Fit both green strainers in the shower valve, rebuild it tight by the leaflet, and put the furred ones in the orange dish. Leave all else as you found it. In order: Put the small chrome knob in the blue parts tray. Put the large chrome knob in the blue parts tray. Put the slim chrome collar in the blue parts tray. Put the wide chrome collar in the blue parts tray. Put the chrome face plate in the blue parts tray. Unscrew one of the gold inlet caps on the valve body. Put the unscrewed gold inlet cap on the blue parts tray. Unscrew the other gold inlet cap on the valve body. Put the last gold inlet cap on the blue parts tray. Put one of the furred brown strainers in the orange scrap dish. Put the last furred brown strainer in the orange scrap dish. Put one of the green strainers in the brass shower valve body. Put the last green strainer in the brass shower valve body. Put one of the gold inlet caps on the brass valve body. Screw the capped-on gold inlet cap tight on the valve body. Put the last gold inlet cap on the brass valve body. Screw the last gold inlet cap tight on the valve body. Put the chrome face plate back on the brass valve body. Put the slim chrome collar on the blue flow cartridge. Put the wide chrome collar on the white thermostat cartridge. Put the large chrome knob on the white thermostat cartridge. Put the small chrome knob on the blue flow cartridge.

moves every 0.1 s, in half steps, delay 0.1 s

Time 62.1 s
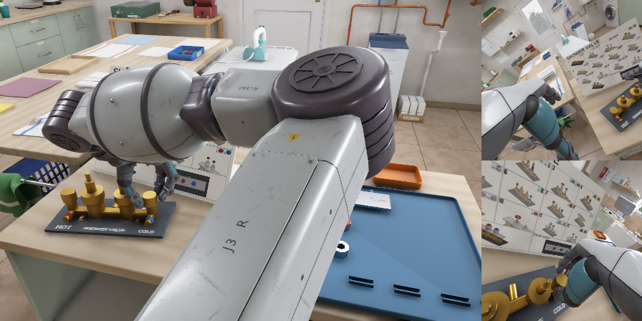C531 R446619412498600501587501549030t522532653i534583655m509583654e519539342 L358557413501600500478500403119t521514652i530370654m506370654e268566341

hold
hold
R502500499499498498500i500498500m500499500
Rt499504500i500495500m500496500
R501500502500496500500i500494500m500495500
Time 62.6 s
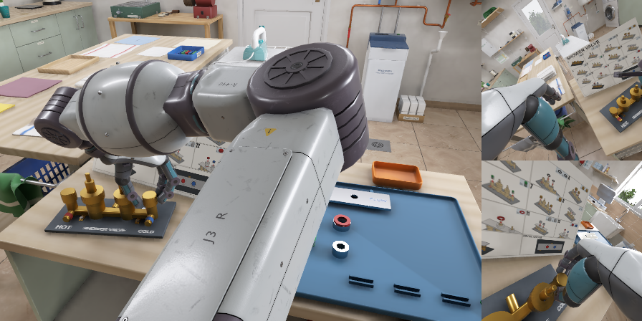C531 R446619412500600500590500544030t522532653i534582655m509583654e518539343 L358557413501600500478500403119t521514652i530370654m506370654e268566341

R501500502500492500500t500504500i499497500m500495500
R500500500500480500500t500501500m499500500
R500500500500464500500t501511497i499494498m500496498
R500500500500438500500t502522493i499489496m499492496e552496467
R502500499500414500500t503529490i498485495m500488495
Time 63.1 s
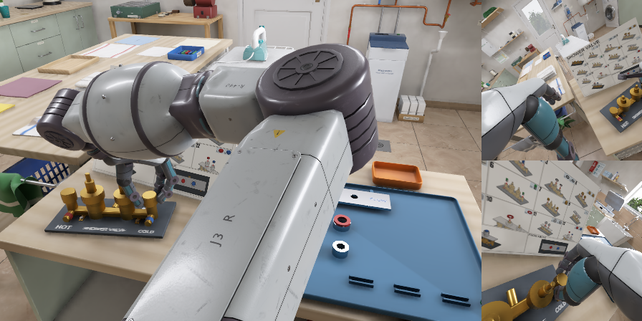C531 R446619412500600500579500561023t521535653i534579655m509579654e524539339 L358557413501600500478500403119t521514652i530370654m506370654e268566341

R502500499501404502500e586510442
R503500501499402503500i498485495m500488495
R503500501499402503500e584526439
R502500499499404503500
R502500499502414503500e554518454
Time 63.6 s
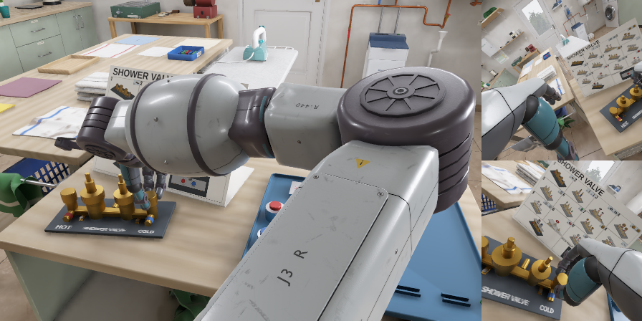C531 R446619412502600499505501600021t522537653i535578654m509578654e544543326 L358557413501600500478500403119t521514652i530370654m506370654e268566341

R503500501500422504500e538510464
R501500502500434504500
R501500502500462504500
hold
hold
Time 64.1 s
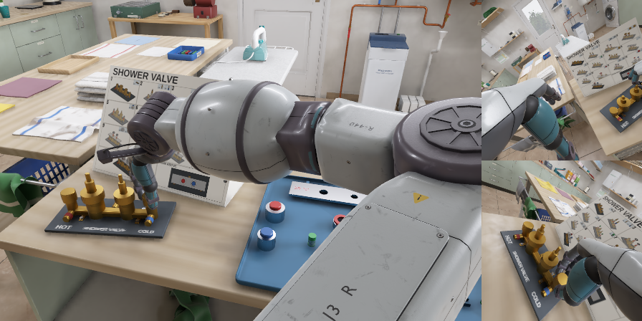C531 R446619412500600501453500588021t522537653i535578654m509578654e550546320 L358557413501600500478500403119t521514652i530370654m506370654e268566341

hold
Rt501518495i498491497m499492497
R500500500499502498500t500504499i499498499m500498499
R500500500499504498500t500499500i500501500m500501500
R500500500500506500500
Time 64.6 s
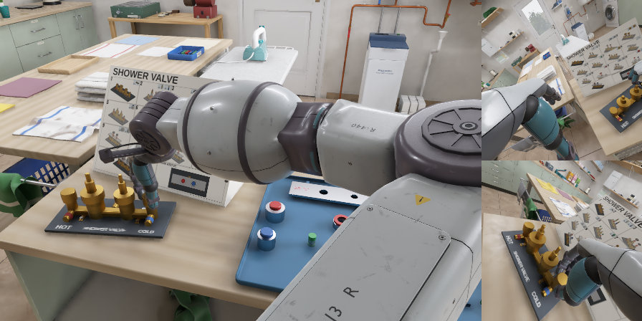C531 R446619412500600500455500589025t522535653i535580654m509580654e550546321 L358557413501600500478500403119t521514652i530370654m506370654e268566341

R500500500501514502500i500501500m500501500
R500500500500526500500t501500500
R499500498500550500500t500499500i500502500m500502500
R497500499500572500500t501498500
R497500499499588498500i500501500
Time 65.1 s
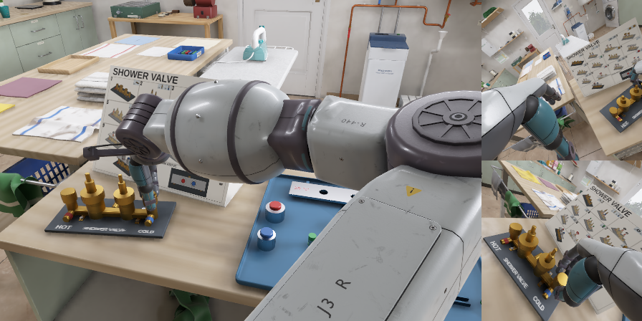C531 R446619412499600500496500600028t522533653i535582655m509582654e546544323 L358557413501600500478500403119t521514652i530370654m506370654e268566341

R498500501499596498500e430472554
R498498501501600497500t499500500i499501500
R498498501501602497500m500501500e408470561
R497500499500602496500
R498500501500602496500e401490561
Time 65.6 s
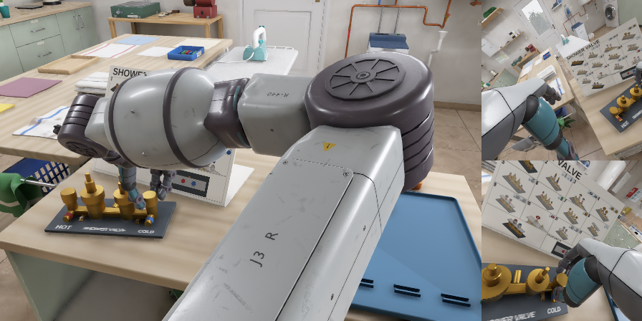C531 R446618412498600501570501572030t521532653i534583655m509583654e527538337 L358557413501600500478500403119t521514652i530370654m506370654e268566341

R497502499498576497500
R497500499498536497500
hold
R502498499
R502500499499500498500
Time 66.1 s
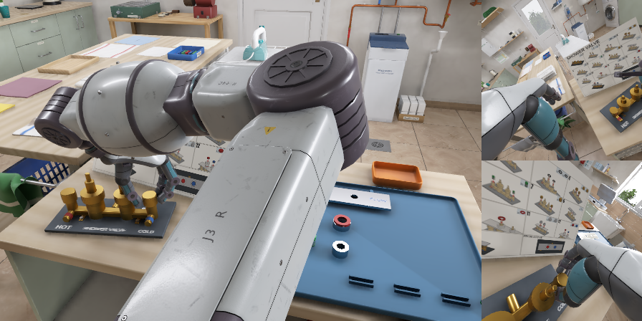C531 R446619412500600500590500544030t521533653i534583655m509583654e518538343 L359557413501600500478500403119t521514652i530370654m506370654e268566341

R500500500
Rt500501500i500498500m500499500
Rt500504500i500495500m500496500
R500500500500498500500
R500500500500494500500t500504500i500495500m500496500
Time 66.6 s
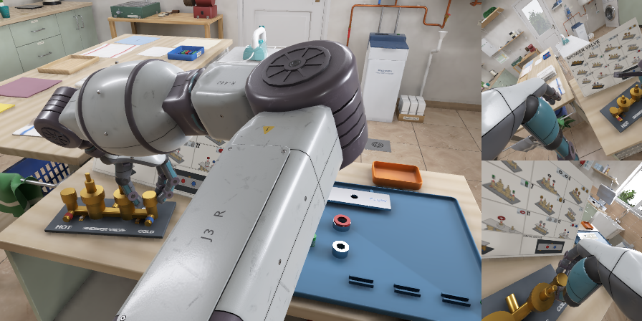C531 R446619412500600500590500544025t521534653i534580655m509580654e517538343 L358557413501600500478500403119t521514652i530370654m506370654e268566341

R500500500500490500500t501500500i499499500m499500500
R500502500500480500500t501511497i498494498m499496498
R500502500500462500500t502522493i498489496m499491496
R500500500500436500500t502529490i498485495m500488495e554496465
R502500499501414502500t502527491
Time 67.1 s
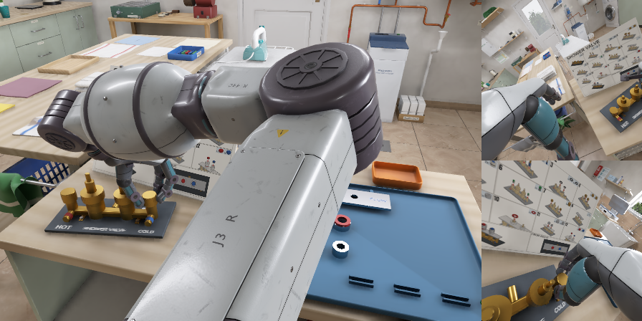C531 R446619412501600500573500568021t521537652i534579654m509578653e524538339 L358557413501600500478500403119t521514652i530370654m506370654e268566341

R503500501501404502500e586512442
R503500501499402503500
R501500502499402503500e583526440
R501500502499406503500
R503500501501414502500e554516454
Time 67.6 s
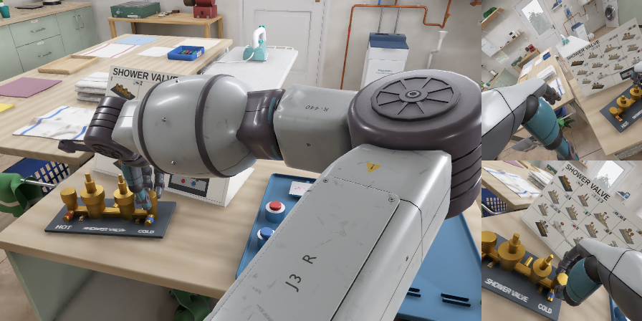C531 R446619412502600499488501599021t521537653i534578654m509578653e544543326 L358557413501600500478500403119t521514652i530370654m506370654e268566341

R503500501500422504500e538516466
R501500502500436504500
R501500502500464504500
hold
hold
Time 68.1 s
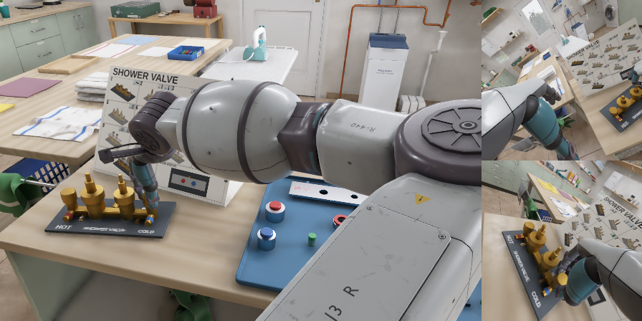C531 R446619412500600500453500588021t521537653i534578654m509578653e550546321 L358557413501600500478500403119t521514652i530370654m506370654e268566341

R499500503500502500500t502523493i498488497m499490497
Rt501510498i499495499m500496499
R500500500500504500500t501500500i500501500m500501500
R500500500500506500500t500499500e496490500
R500500500500514500500i500501500e492486503
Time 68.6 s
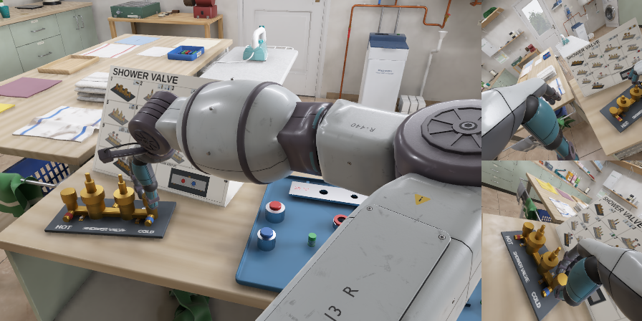C531 R446618412500600500456500590025t521534653i534580655m509580654e550545321 L358557413501600500478500403119t521514652i530370654m506370654e268566341

R500500500500528500500i500501500m500501500
R500502500500552500500t500499500i500502500m500502500e481498519
R497502499500572500500
R497500499500586500500t501499499e448474541
R497500499499594498500
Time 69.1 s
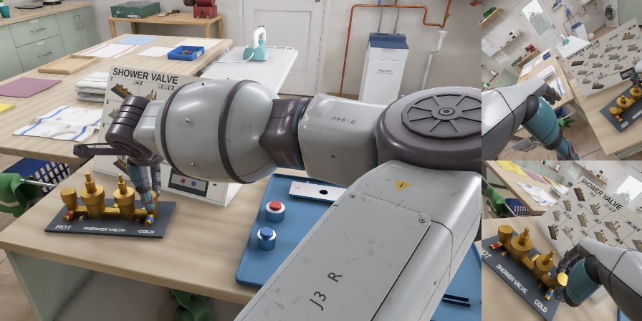C531 R446619412499600500504500600028t521533653i534582655m509582654e544542326 L359557413501600500478500403119t521514652i530370654m506370654e268566341

R498498501501600497500t501500500i500501500e413466561
R498498501501602497500t500500501m500501500
R497500499500602496500e401480564
R497502499498602497500
R498500501498578497500
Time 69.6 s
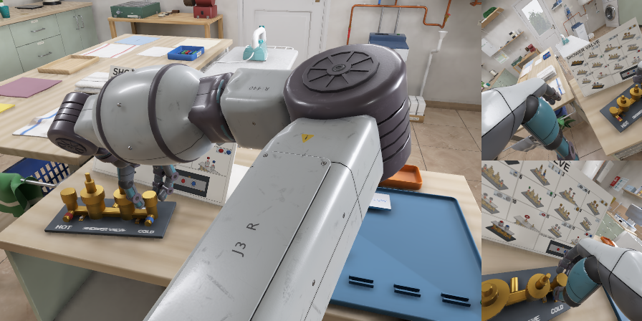C531 R446619412498600501581501558029t522533653i534583655m509583654e522538340 L358557413501600500478500403119t521514652i530370654m506370654e268566341

R498500501498538497500
hold
hold
hold
Rm500501501
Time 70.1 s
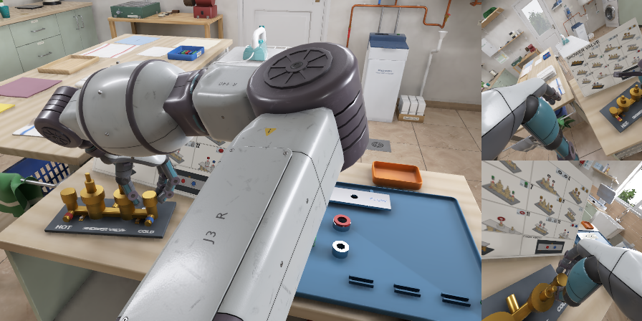C531 R446618412500600500590500544029t522533653i534583655m509583654e518539343 L358557413501600500478500403119t521514652i530370654m506370654e268566341

R500502500t500502500i499497500m500499501
Rt500505500i499494500m500496501
R502500499500498500500m500495500
R502500499500494500500t499500500i500499500m500494500e501494497
R500500500500490500500t500506498i500495498m500497498e506492494
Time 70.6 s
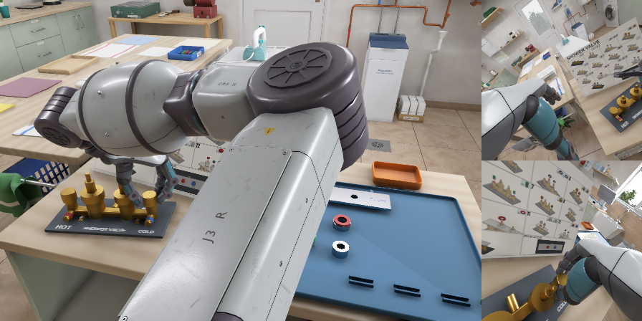C531 R446619412500600500589500545025t522534654i534580655m509579655e518538343 L358557413501600500478500403119t521514652i530370654m506370654e268566341

R500500500500480500500t501518495i499490497m499493497e517496489
R500500500500462500500t502527492i498486496m499489495
R500500500500436500500t501521494i498489497m499491496e554496465
R502500499500414500500t502523493i498488497m500490496
R502500499500404500500t503526491i498487495m500489495e589516443
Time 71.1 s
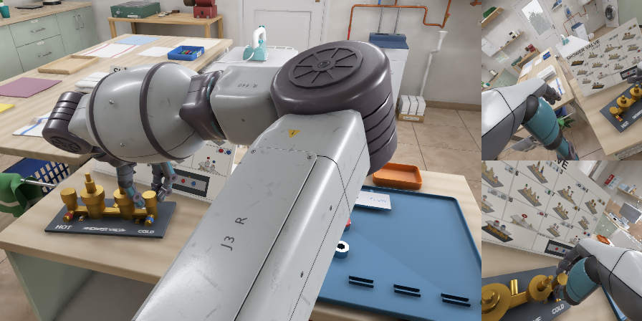C531 R446619412501600500561500579022t522536653i534578655m508578654e528538337 L358557413501600500478500403119t521514652i530370654m506370654e268566341

R502500499499400503500t503529490i498485495m500488495e589520438
R503500501499402503500
R503500501499406503500e574532445
R503500501500414504500e554518454
R501500502500422504500
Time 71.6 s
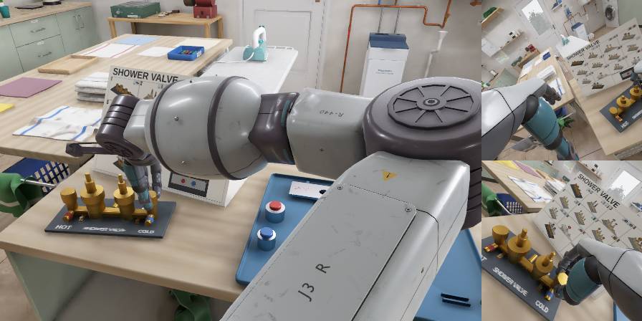C531 R446619412501600499480501598021t522537653i534578655m509578654e546543323 L358557413501600500478500403119t521514652i530370654m506370654e268566341

R501500502502438503500e528518477
R501500502499466503500
R501500502499488503500
hold
Rt502526492i497487496m499489496
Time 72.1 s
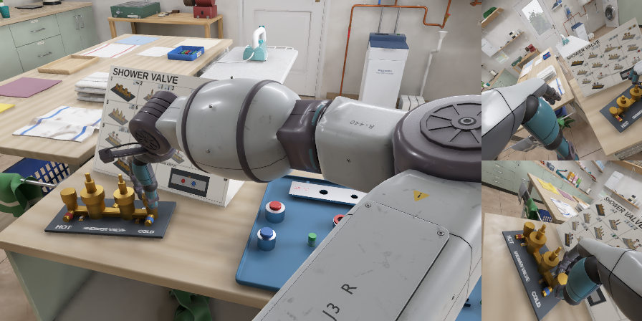C531 R446619412500600500453500588021t522537653i534578655m509578654e550545320 L358557413501600500478500403119t521514652i530370654m506370654e268566341

Rt501516496i498492498m500493498
R501500502500502500500t500503500i500499500m500499500
R501500502500504500500t500499500i501500500m500501500
R500500500500504500500i500501500
R500502500500508500500t500500499m500501499
R500500500500518500500t500500499i500501499
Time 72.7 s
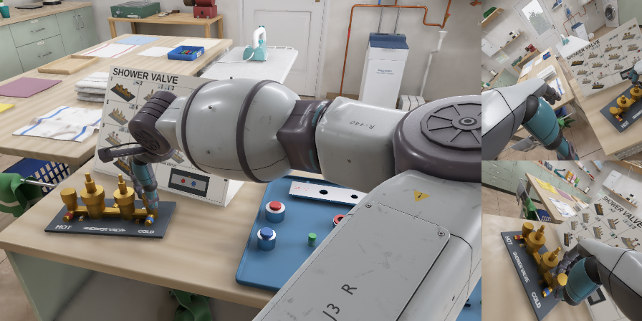C531 R446619412500600500458500591026t522534653i534580655m509580654e550545321 L358557413501600500478500403119t521514652i530370654m506370654e268566341

R500500500500534500500t500498500i500503500m500503500
R497500499499556498500t500498500i500503500e480494520
R497500499499576498500i500503500m500502500
R497500499500590500500i500501500e443470544
R498498501502598499500
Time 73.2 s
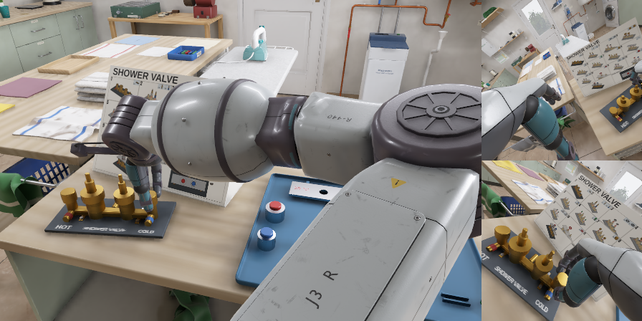C531 R446619412499600499509501600031t522532653i534584655m509583654e543542327 L359557413501600500478500403119t521514652i530370654m506370654e268566341

R497498499501602497500t500501500e411468562
R497502499500602496500
R497500502500602496500i499500500e401486564
R498500501498598497500e410494555
R499500498498564497500
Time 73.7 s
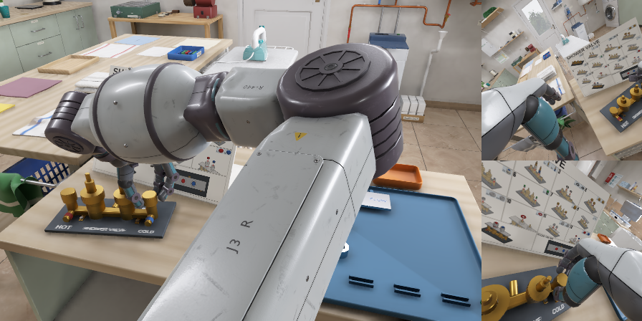C531 R446619412498600501588501548030t522533653i533584655m509583654e521538341 L358557413501600499478500403119t521514652i530370654m506370654e268566341

R499500498498526497500
hold
hold
Rt499501500i500498500m500499500
R498500501499498498500t499504500i500494500m500496500
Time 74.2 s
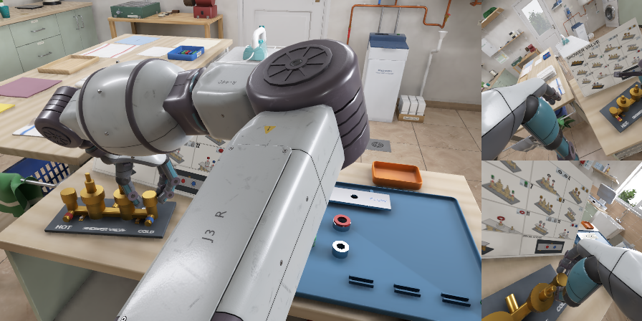C531 R446619412500600500590500544029t522533653i533583655m509582654e517538343 L358557413501600500478500403119t521514652i530370654m506370654e268566341

R498500501500496500500t500504500
R500500500500492500500t500504500i500494500m500496500
R502500499500480500500t501505499i500496499m500498499
R500500500500464500500t501516495i499492497m500494497e527496483
R500500500500438500500t502526491i498487495m499489495
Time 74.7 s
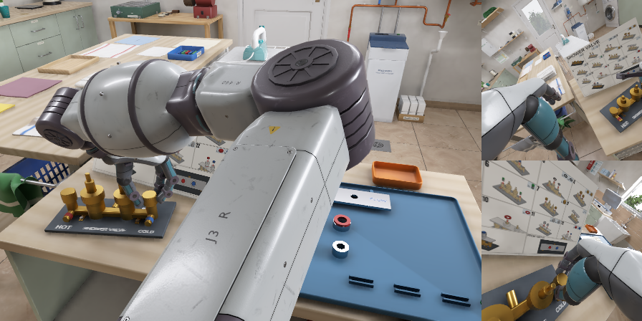C531 R446619412500600500582500557023t522536653i534579655m509579654e520537341 L358557413501600500478500403119t521514652i530370654m506370654e268566341

R502500499500416500500t503528490i498486495m499488495e574502453
R503500501501404502500i498485495e586508442
R503500501501402502500t503527491
R503500501499402503500t503528491e585532441
R503500501499406503500
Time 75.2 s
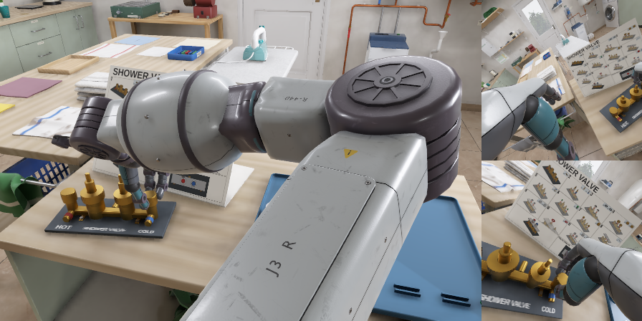C531 R446619412502600499514500599021t521537653i534578654m508578653e540541328 L358557412501600500478500403119t521514652i530370654m506370654e268566341

R503500501500414504500e557518452
R503500501500422504500e540510462
R501500502500434504500
R502500503499462503500
hold
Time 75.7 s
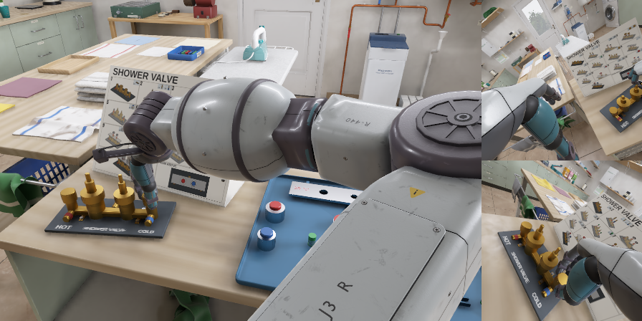C531 R446619412501600500453500588021t522537653i534578654m508578653e550545321 L359557413501600500478500403119t521514652i530370654m506370654e268566341

R499500503
hold
Rt501518494i498490497m500492497
Rt500504499i500498499m500498499
R501500502500502500500t500499500i500501500m500501500
R500500500500504500500
R500500500500508500500i500501500m500501500
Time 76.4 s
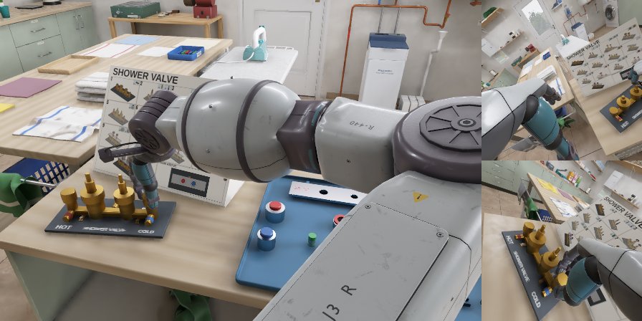C531 R446618412500600500454500589025t522535653i535580654m508579654e550545321 L358557413501600500478500403119t521514652i530370654m506370654e268566341

R500500500500516500500t500500499i500501500m500501500e494486502
R500500500500532500500t500499500i500502500m500502500e491494508
R497500499500556500500t500498500i500502500
R497500499500576500500
R498500501502588499500e444472543
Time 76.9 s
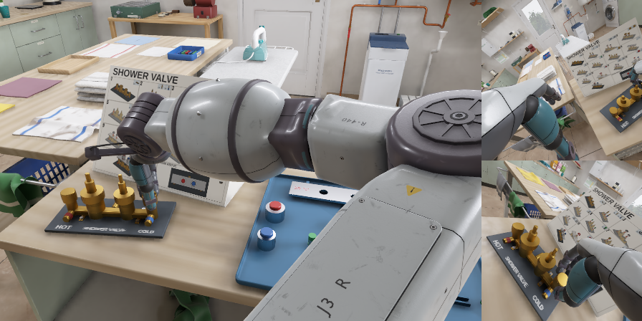C531 R446619412500600499483501599029t521533653i535582655m508582654e546543324 L359557413501600500478500403119t521514652i530370654m506370654e268566341

R498500501502596499500e425464553
R498498501501602497500i499501500
R497498499499602498500m500501500e405476563
R497500499498602497500
R498500501500600496500e405494559
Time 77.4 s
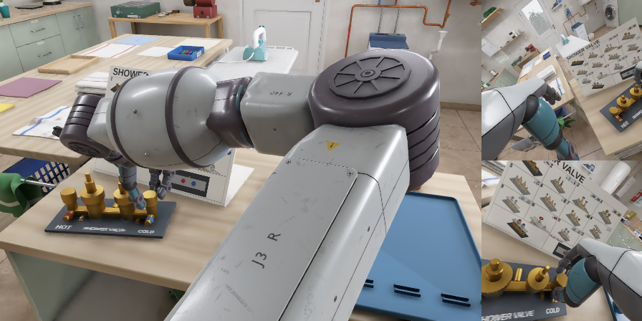C531 R446618412498600500565501576030t521532653i534583655m508582654e526537338 L358557413501600500478500403119t521514652i530370654m506370654e268566341

R497500499500570496500
hold
R501500497498506497500
R502500499m501500501
Ri500499500
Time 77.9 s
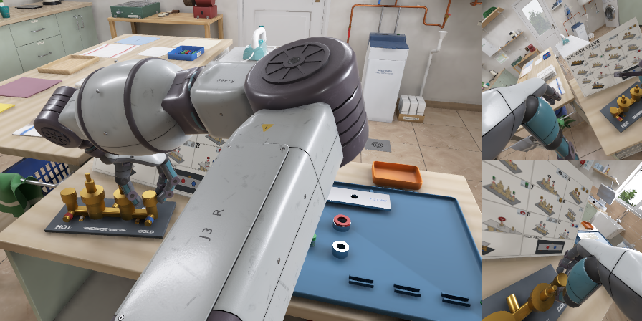C531 R446618412500600500590500544030t521532653i534583655m508583654e517537343 L358557413501600500478500403119t521514652i530370654m506370654e268566341

Rt500504500i500496500m500497500
R500500500500498500500i500495500m500495500
R502500499500496500500t500504500i500495500m500495500
R502500499500494500500t500499500i500499500m500499500
R500500500500482500500t501509498i499496499m500497498
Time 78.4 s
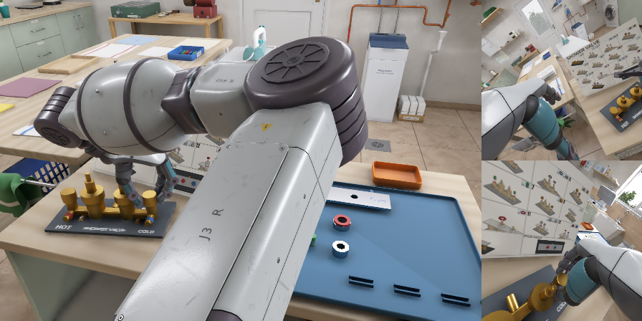C531 R446618412500600500589500546025t522534653i534580655m509579655e517537343 L358557413501600500478500403119t521514652i530370654m506370654e268566341

R500500500500468500500t501520494i498491497m499492496
R500500500500444500500t502529490i498486495m499488494e547494470
R502500499498420501500m499488495
R502498499499404503500i498486495e587506442
R503498501501402502500
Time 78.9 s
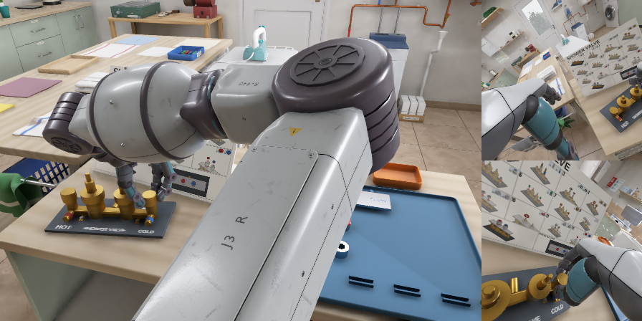C531 R446619412501600499550500586021t522537652i534579654m508578653e531537334 L358557413501600500478500403119t521514652i530370654m506370654e268566341

R503498501501402502500i498486496e585528441
R503500501499404503500
R503500501500412504500e562520448
R503500501500420504500e543512460
R501500502499430503500
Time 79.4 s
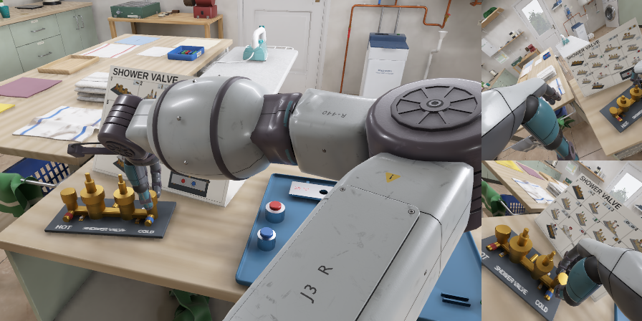C531 R446619412501600500471501596021t522537652i534579654m508578654e547542322 L359557413501600500478500403119t521514652i530370654m506370654e268566341

R502498503499456503500
hold
hold
R499500503501500502500
hold
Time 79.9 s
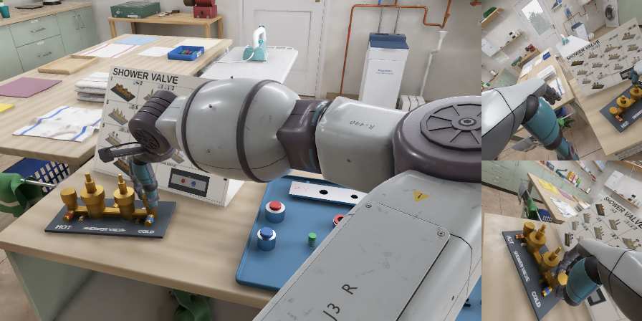C531 R446618412500600500453500588021t522537652i534578654m508578654e550545320 L358557413501600500478500403119t521514652i530370654m506370654e268566341

hold
R501500502t501520494i498489497m500491497
R501498502499502498500t500507498i499496499m500497499
R501498502499504498500t500499500i500501500m500501500
R500500500500506500500
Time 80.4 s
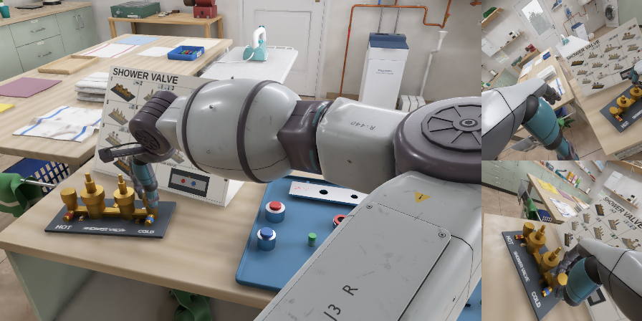C531 R446618412500600500454500589024t522535653i534579655m509579654e550545321 L358557413501600500478500403119t521514652i530370654m506370654e268566341

R500500500500514500500i500501500e496488500
R500500500500528500500t500500499i500501500m500501500
R497500499500550500500t500499500i500502500m500502500e482492516
R497500499500572500500t500499500
R500500500500588500500m500501499e448474541
